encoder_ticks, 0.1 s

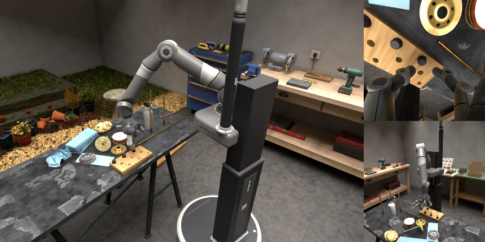R joints -37 54 10 94 -28 46 89, 452 378 87, -6 -11 -99, 71 -70 3, 37, tips 0 -32 176, 30 125 157, 0 28 178, -30 125 157. Torso joints 893. Base. Camera -718 991 1024, 66 -56 -51, -64 -77 3
1624,2668,2164,3119,1725,2576,3065,37,0,-32,176,30,125,157,0,28,178,-30,125,157,893,0,0,2048

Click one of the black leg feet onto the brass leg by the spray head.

1616,2685,2166,3087,1716,2609,3042,37,0,-32,176,30,126,156,0,29,179,-30,124,156,893,0,0,2048
